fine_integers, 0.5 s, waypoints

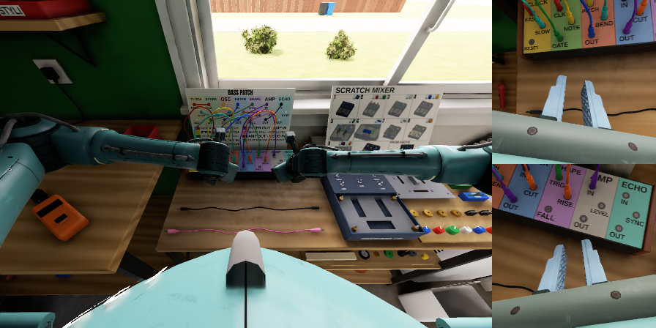R 508 -123 118, 60 14 -79, 44 -88 17, 21. L 467 95 151, 55 15 -82, -21 -93 -31, 21. Base. Head 0 46. Camera 110 0 559, 70 0 -72, 0 -100 0
50773,-12339,11829,28541,7554,10236,2135,46730,9487,15076,-27533,4215,-8014,2129,0,0,0,-10,8017

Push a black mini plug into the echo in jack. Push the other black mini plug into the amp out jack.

46817,-17231,10090,26042,12523,3235,2135,44376,14561,12028,-25564,10194,-2170,2129,-11,0,0,-8,8000
